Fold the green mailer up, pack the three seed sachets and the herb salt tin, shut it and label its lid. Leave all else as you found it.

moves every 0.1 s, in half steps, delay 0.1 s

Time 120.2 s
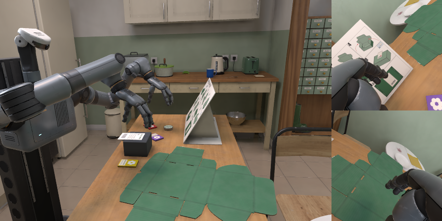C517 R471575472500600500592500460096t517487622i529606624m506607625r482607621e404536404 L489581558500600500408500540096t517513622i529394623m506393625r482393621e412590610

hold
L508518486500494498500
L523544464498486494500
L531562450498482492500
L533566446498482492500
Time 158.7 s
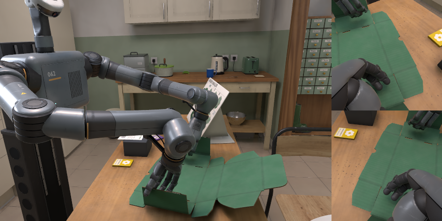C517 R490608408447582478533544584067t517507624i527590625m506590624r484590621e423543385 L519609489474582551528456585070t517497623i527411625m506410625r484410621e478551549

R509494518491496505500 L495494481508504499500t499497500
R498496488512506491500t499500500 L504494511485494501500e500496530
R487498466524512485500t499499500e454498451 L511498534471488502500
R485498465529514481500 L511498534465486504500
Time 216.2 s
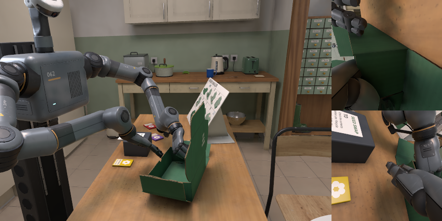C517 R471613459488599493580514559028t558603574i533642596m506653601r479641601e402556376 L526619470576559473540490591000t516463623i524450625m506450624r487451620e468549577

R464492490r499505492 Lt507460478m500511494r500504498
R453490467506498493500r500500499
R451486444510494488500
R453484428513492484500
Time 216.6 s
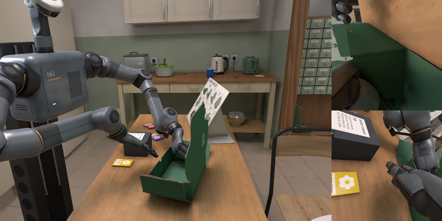C517 R463611454493600495580509560028t558603574i533642596m506653601r478642600e394555372 L526619470577558473540490591000t516464623i524450625m506451624r487452620e466552578

R459484426513490484500r500503496
R471490442511492489500
R484494463508496493500
R491496476505498496500
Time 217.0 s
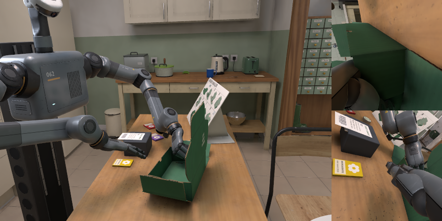C517 R455608440503600504576495565028t558603574i533642596m506653601r479641602e372541364 L526619470577558473540490591000t516464623i524450625m506451624r487452620e466552578

R492500479503496497500e493444494
R491500478503496497500e510414492
R492496473505498496500e504414499
R489494472505498496500e493432503
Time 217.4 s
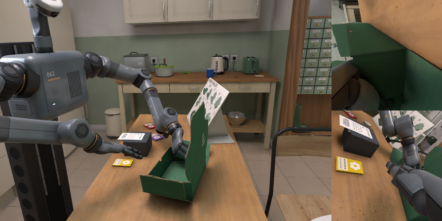C517 R452607435507600507574490567028t558603574i533642596m506653601r479641601e370529362 L526619471577558473540490591000t516464623i524450625m506451624r487452620e466552578

R487496471507498495500e483452506
R486496469507498495500e477458507
R486498469507496495500e479462508
R486496469504496494500e485460510
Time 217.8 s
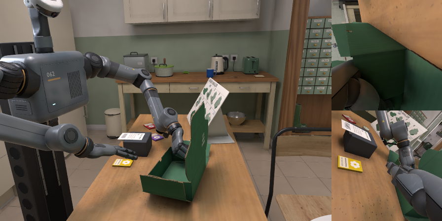C517 R449605429511599512572484567028t558603574i533642596m506653601r479641601e366516363 L526619471577558473540490591000t516464623i524450625m506451624r487452620e466552578

R489496470504496494500e489460511
R493498481e492476507
Re501492504
R503502501501500502500
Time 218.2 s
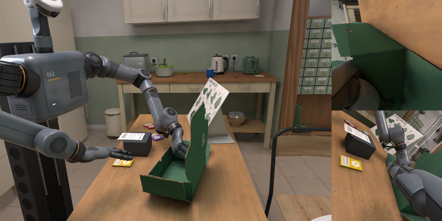C517 R447604424515598515570479568028t558603574i533642596m506653601r479641601e363509365 L526619471577558473540490591000t516464623i524450625m506451624r487452620e466552578

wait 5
R503500501
hold
hold
hold
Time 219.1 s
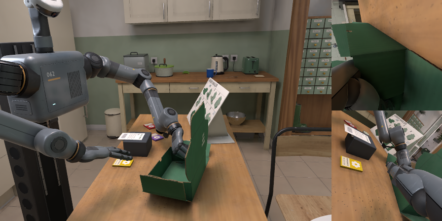C517 R447604424515598515570479568028t558603574i533642596m506653601r479641601e363508365 L526619471577558473540490591000t516464623i524450625m506451624r487452620e466552578

Rt503498500i500499502r500502497
Rt519481511i499491510m500494506
Rt521453529i498482517m500483514r500496504
Rt501424544i497473521m500467520r502481513
Rt457409541i497474518m500465517r503473517
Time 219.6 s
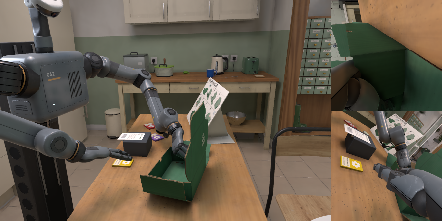C517 R447604424515598515570479568043t578577591i532631608m506642611r479638605e363508365 L526619471577558473540490591000t516464623i524450625m506451624r487452620e466552578

Rt441425523m500474510r502476513
Rt456455506i499489506m500484504r501486506
Rt480478497m500492501r501491502
Rt490492497m500496500
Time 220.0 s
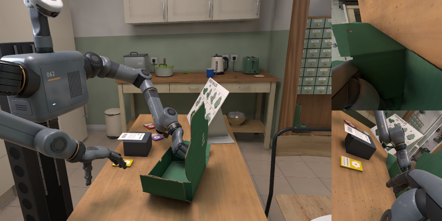C517 R447604424515598515570479568096t525493624i529608622m506609625r482611620e363508365 L526619471577558473540490591000t516464623i524450625m506451624r487452620e466552578

R506500500t493503500i500496501m500496499r501494501
R511498489501498497500t494511501i499493501m500491500r501491500
R520494473503498492500t498514502i499489501m500488500r501487500e517476504
R522492468505496490500i499491499m500487500r501488500e503492501
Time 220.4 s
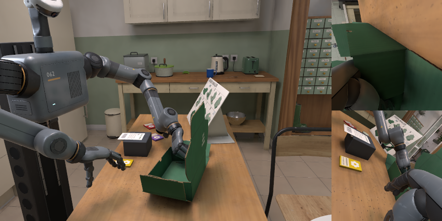C517 R448603423517597516569477568089t517494623i528598626m506601624r483601621e364507365 L526619471577558473540490591000t516464623i524450625m506451624r487452620e466552578

R513498472504494494500t500506500m500488500r501488500e497504499
R512498470504496494500i500495499m500490500r500495500 L501524502
R518494468505496492500t500502498i500496500m500495500r500495500
R530490450507492484500t500501499i500495500m500497500r500496500e499508498
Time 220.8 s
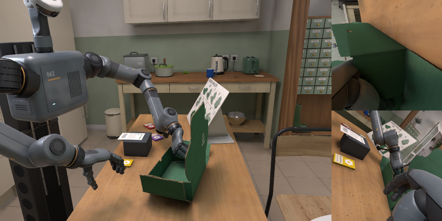C517 R451602416522596520565470570068t517503624i527589625m506587625r484589621e364506366 L526619471577558473540489591000t516464623i524451624m506451624r487452620e466552578

R542484426511488479500t500504500e502518495
R548482409512488476500i500499500e512524493
R550482408513486473500t500513500i500494500m500495500e522528491
R556488418512486474500t500501500i500499500m500499500
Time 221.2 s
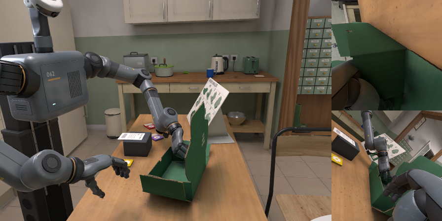C517 R460598400535589529553455572062t517507624i527586625m506586625r484585621e365509365 L526619471577558473540489591000t516464623i524451624m506451624r487452620e466552578

R565498430510486477500t499500500
R573514457509484484500t500496500m500502500
R578534485506484489500
R577544505503486492500
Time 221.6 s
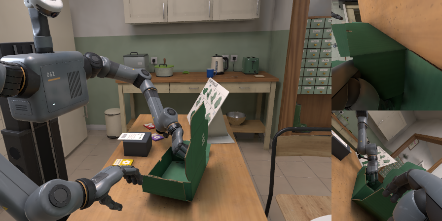C517 R473598389544580541536443574059t517509624i527584625m506584625r484585621e379516363 L526619471577558473540489591000t516464623i524451624m506451624r487452620e466552578

R570548514500490496500
R552536525498492501500
R533518537498496505500
R525500542498498505500
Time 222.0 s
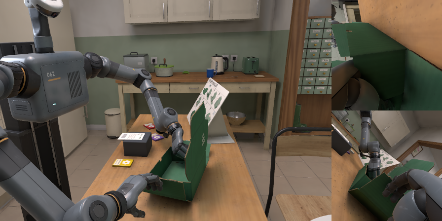C517 R486606393542579545529442576059t517509624i527584625m506585625r484585621e396527366 L526619471577558473540489591000t516464623i524451624m506451624r487452620e466552578

R521486543500496506500
R521482543505496507500e519488505
R524486545505496507500e524488508
R524492546505494507500
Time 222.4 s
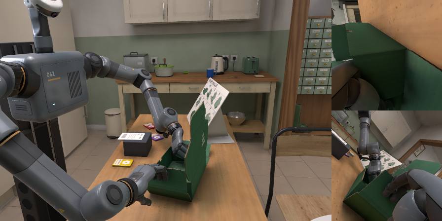C517 R489603402537580547530442575059t517509624i527584625m506585625r484585621e399526367 L526619471577558473540489591000t516464623i524451624m506451624r487452620e466552578

R525492548507492506500
R524498546509492507500i500501500
R526502546512492508500
R526506546512492508500i500502500
